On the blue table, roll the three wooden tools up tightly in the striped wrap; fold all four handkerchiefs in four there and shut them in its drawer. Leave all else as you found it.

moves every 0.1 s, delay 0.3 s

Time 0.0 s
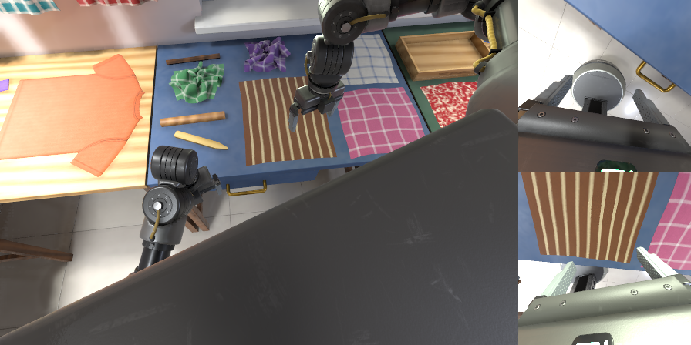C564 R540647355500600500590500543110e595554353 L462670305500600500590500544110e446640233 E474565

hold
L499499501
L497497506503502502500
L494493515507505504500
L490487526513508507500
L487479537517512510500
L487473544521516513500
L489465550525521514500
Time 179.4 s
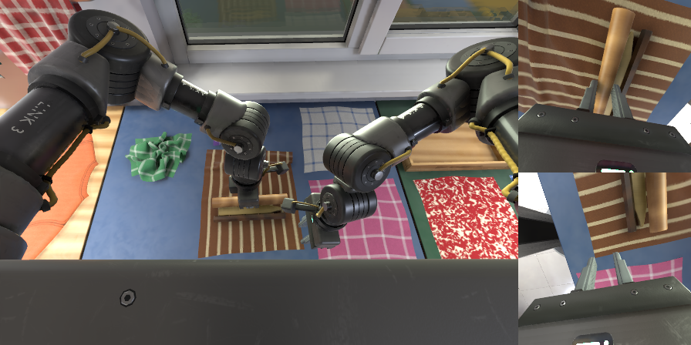C561 R531660288479598499494500600031e592572325 L497668313500600500506500400027e448565329 E500562

L500504497
L500505497
L500505497
L500504498500501500512
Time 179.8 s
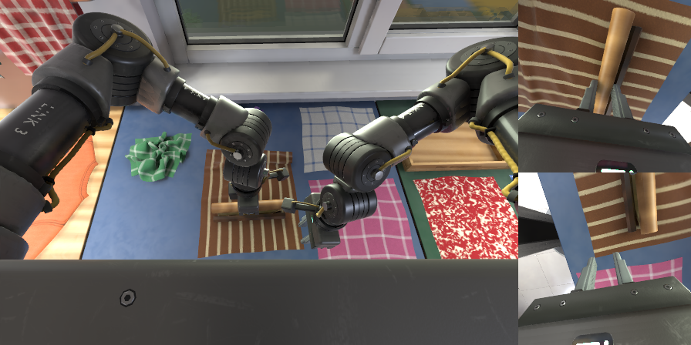C561 R531660288479598499494500600031e592572325 L497668310500600500506500400027e449566329 E500562

L500502499
L500501500500500500500
L500500500
hold
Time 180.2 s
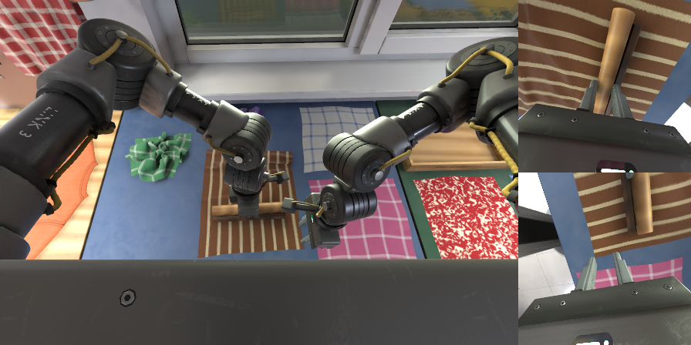C561 R531660288479598499494500600031e592572325 L497670309500600500505500400027e449568328 E500562

hold
hold
L500497500
L500493500500500500497
L499489500
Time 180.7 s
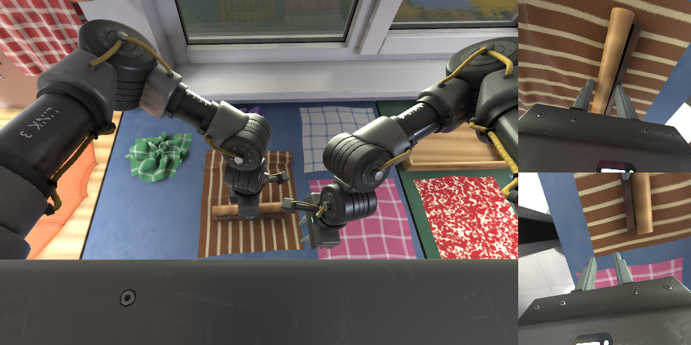C561 R531660288479598499494500600031e592572325 L497670309500600500505500400039e449568328 E500562

L498487499
L498488499
L498490499
L496493497
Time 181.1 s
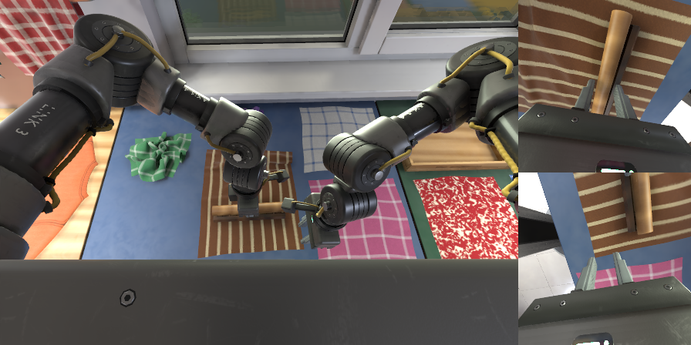C561 R531660288479598499494500600031e592572325 L497667309500600500506500400036e449567329 E500562

L493496493500500500497
L488498488500500499500
L483498483500499498500
L479498480
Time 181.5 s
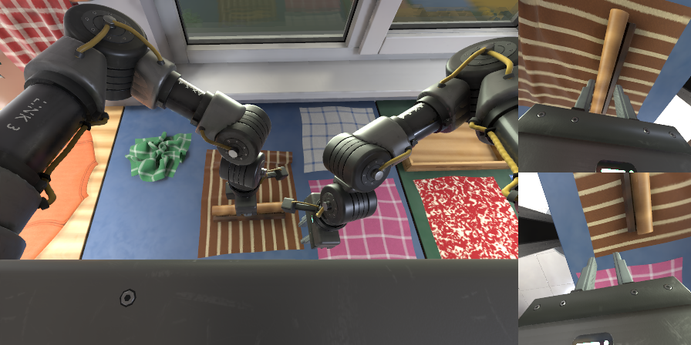C561 R531660288479598499494500600031e592572325 L495664308500600500505500400032e448564329 E500562

L477499477500499498500
L475499476500499498500e483503500
L475499475500498498497
L477499477500498498500
